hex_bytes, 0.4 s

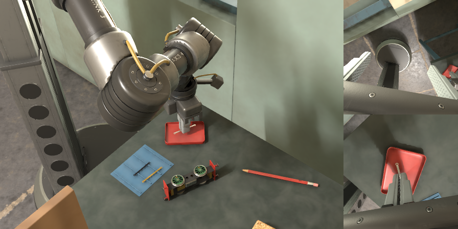R -23 868 779, 0 100 0, 43 0 -90, 2. L 68 538 1199, 0 100 0, 19 0 -98, 110. Camera 898, -5 72 69, 100 6 0

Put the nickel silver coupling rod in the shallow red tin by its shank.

7FE7F887B800800800FFF800800800800800800000
